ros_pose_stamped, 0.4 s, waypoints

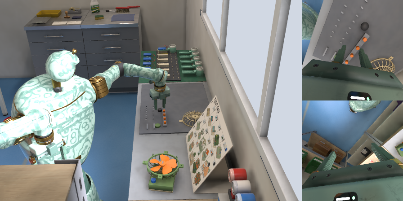R 378 -259 278, 0 0 -100, 0 100 0, 110. L 253 568 85, -5 3 -100, 50 87 0, 41. Base. Camera 1301 -754 1113, -56 66 -50, 78 63 -3
right_pose: {position: {x: 0.3783, y: -0.2593, z: 0.2778}, orientation: {x: 0.000, y: -1.000, z: 0.000, w: 0.001}}
right_gripper: {position: 0.1100}
left_pose: {position: {x: 0.2534, y: 0.5679, z: 0.0850}, orientation: {x: -0.257, y: -0.966, z: -0.006, w: 0.026}}
left_gripper: {position: 0.0406}
base: {forward: 0.0000, left: 0.0000, turn_left: 0.000}

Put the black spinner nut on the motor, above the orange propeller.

right_pose: {position: {x: 0.3784, y: -0.2593, z: 0.2776}, orientation: {x: 0.000, y: -1.000, z: 0.000, w: 0.001}}
left_pose: {position: {x: 0.2106, y: 0.6219, z: 0.0562}, orientation: {x: -0.188, y: -0.982, z: -0.004, w: 0.005}}
base: {forward: -0.0001, left: 0.0001, turn_left: 0.000}
